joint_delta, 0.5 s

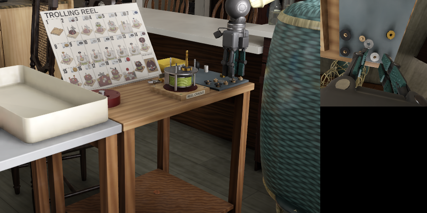R joints 158 55 24 135 -67 -66 64, 508 -299 51, 0 0 -100, -17 -99 0, 40. Torso joints 438. Camera -363 1101 473, 62 -71 -33, -75 -66 1

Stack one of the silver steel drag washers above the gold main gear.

R530461452499522542841500
